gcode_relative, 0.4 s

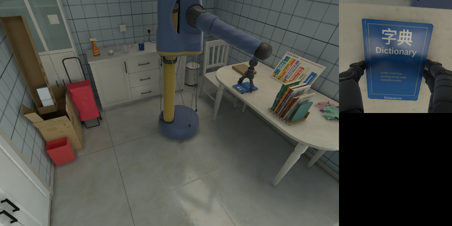R 659 -172 773, 0 1 -100, -43 90 1, 146, tips 0 -86 177, 15 82 178, -15 82 178. Base. Camera -89 -1807 1754, -2 77 -64, 100 3 1

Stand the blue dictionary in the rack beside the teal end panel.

G91 G1 X-10.3 Y-16.9 Z0.1 A0.0 B0.1 C-6.0 S128.4
M100 (thumb) 0.0 4.4 0.2
M100 (index) 0.0 -4.8 0.6
M100 (middle) 0.0 -4.4 0.5
